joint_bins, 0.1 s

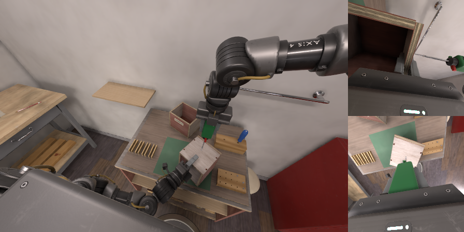R joints 115 1 -107 102 -69 21 10, 465 -11 398, 0 0 -100, 2 -100 0, 42. L joints 13 22 -86 104 55 -8 -76, 432 9 196, 88 -48 0, 0 0 100, 11. Torso joints 909. Base. Camera 126 24 805, 66 21 -73, 30 -95 0

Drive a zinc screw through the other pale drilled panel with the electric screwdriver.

127 117 128 117 128 130 129 73 128 128 128 128 128 128 128 0 128 128 128 128
